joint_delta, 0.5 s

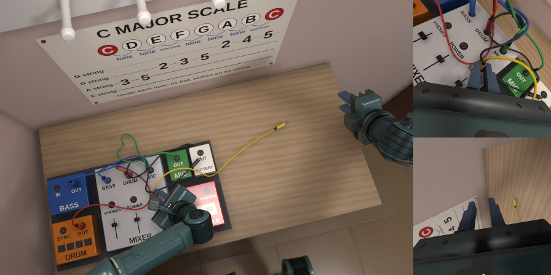R joints 106 54 -96 107 -116 67 -38, 583 -239 232, 70 1 -71, -70 -12 -70, 26. L joints 106 44 -123 121 -131 88 -55, 485 275 86, 53 47 -71, 67 -74 1, 9. Torso joints 387. Base. Camera 347 155 1039, 27 -5 -96, -23 -97 -1

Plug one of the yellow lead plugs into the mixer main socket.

R499497500495501500498500 L484502497489500477496491 T499 B500500500
